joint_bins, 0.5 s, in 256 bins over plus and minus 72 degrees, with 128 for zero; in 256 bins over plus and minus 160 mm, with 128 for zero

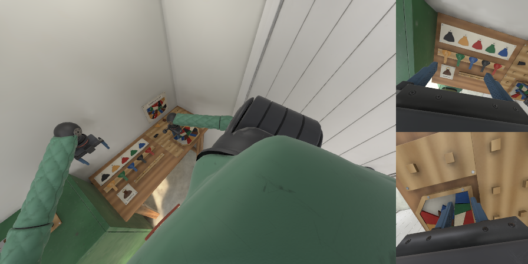R joints 5 47 -24 94 45 -80 -69, 611 -496 31, 0 0 -100, 100 -3 0, 41. L joints 44 15 -54 92 44 -106 55, 763 -36 262, 0 0 -100, 0 -100 0, 110. Torso joints 945. Base. Camera 105 -67 930, 34 -50 -80, -83 -57 0

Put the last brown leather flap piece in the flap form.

135 123 132 119 127 123 145 94 128 128 128 128 128 128 128 255 128 128 128 128
